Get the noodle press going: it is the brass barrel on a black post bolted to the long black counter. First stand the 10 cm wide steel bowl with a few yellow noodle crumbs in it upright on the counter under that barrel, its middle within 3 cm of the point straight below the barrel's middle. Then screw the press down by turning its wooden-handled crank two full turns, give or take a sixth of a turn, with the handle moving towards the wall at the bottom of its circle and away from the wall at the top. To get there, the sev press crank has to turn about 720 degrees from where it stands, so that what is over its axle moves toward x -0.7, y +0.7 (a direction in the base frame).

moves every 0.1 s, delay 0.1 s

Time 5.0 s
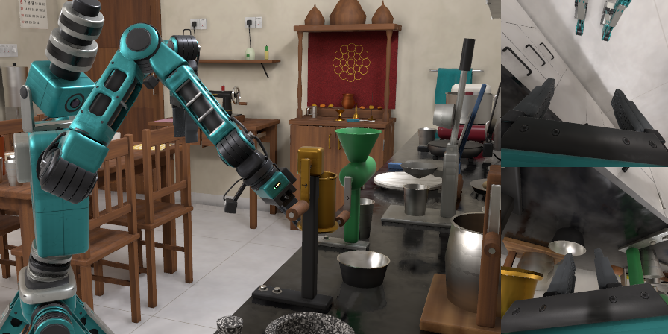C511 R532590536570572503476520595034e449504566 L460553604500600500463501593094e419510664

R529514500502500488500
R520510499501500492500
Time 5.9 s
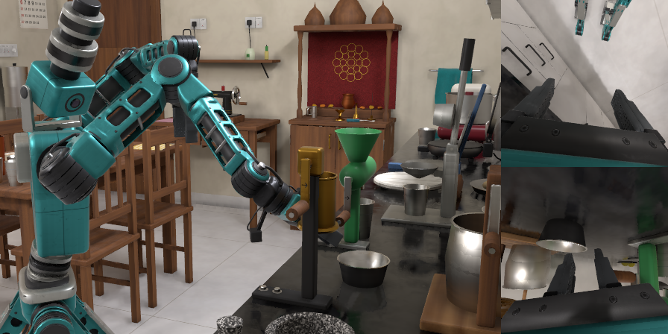C511 R544596536580560504479522595034e459516571 L460553604500600500463500593094e419510664

R516512500
R518514500
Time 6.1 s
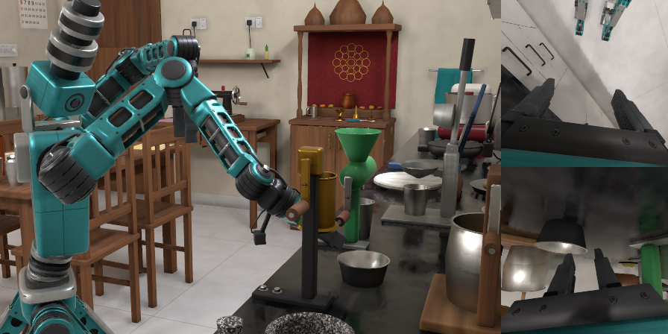C511 R547598536580561504478522595034e462518570 L460553604500600500463500593094e419510664

R519515500
R520514500
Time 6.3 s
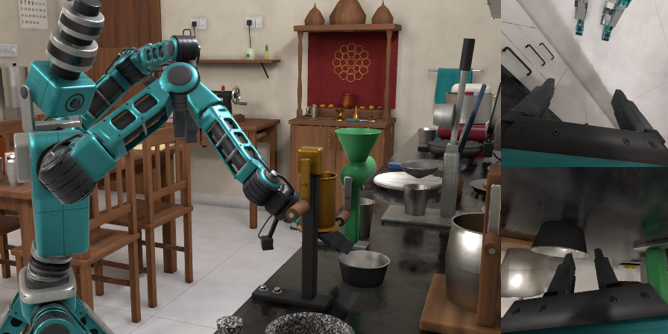C511 R551602536579561504478522595034e465522569 L460553604500600500463500593094e419510664

R518512500e512520501
R514510500e509518503
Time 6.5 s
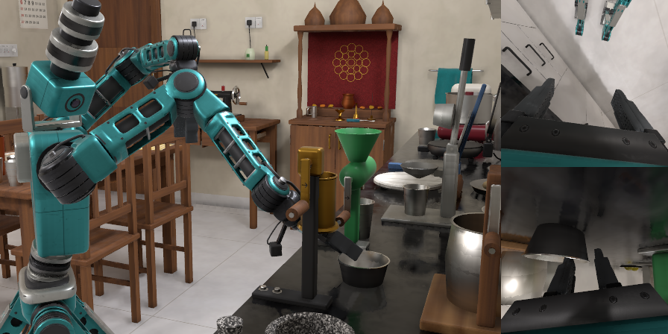C511 R556605536579561504478522595034e468526568 L460553604500600500463500593094e419510664

R508506501
R502501500500500499500
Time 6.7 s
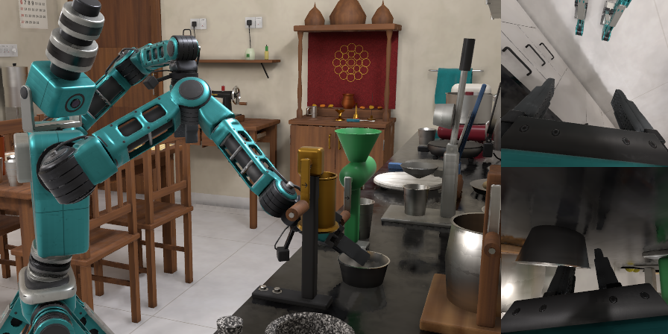C511 R558607536579561504478522595034e469528569 L460553604500600500463500593094e419510664

hold
R500500500500500500467
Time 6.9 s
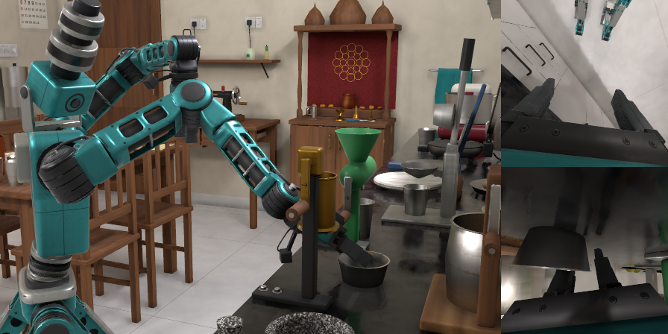C511 R558607536580560504478522595034e469528569 L460553604500600500463500593094e419510664

hold
hold
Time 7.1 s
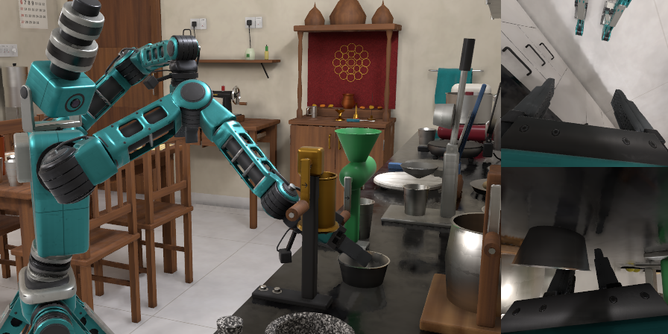C511 R559607536580560504478522595032e469528569 L460553604500600500463500593094e419510664

hold
hold
